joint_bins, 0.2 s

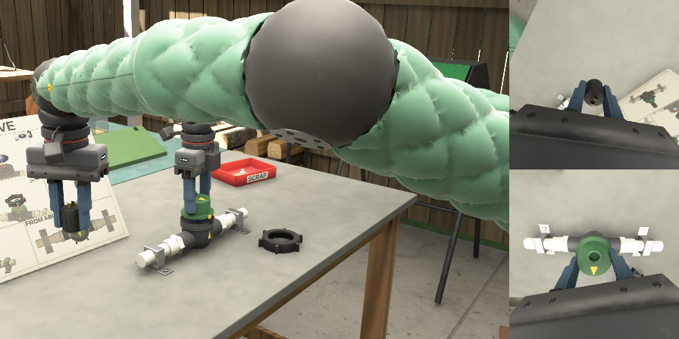R joints 100 -3 -93 73 -80 89 -121, 779 299 100, 0 0 -100, 27 -96 0, 54. L joints -31 121 24 92 116 -79 136, 750 615 167, 0 0 -100, 85 52 0, 30. Torso joints 529. Camera 37 1082 511, 58 -76 -30, -79 -61 3

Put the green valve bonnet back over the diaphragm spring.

127 128 127 129 127 127 129 92 128 128 128 128 128 128 128 37 128
